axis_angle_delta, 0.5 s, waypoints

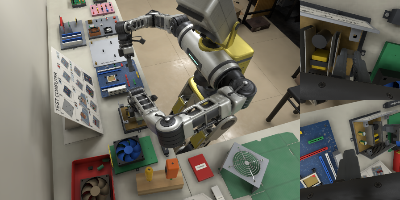R 311 -243 170, 5 50 -87, 9 86 50, 0. L 362 -7 48, 0 -1 -100, 11 99 -1, 13. Base. Camera 539 559 996, -23 -56 -80, -92 39 -1

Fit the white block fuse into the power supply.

right position: 0.0 0.0 0.0; rotation: -0.49 0.75 0.45 0.1
left position: 0.0 0.0 -1.5; rotation: 0.01 -1.00 -0.09 0.5; gripper: 0.0
base: 0.0 0.0 0.0
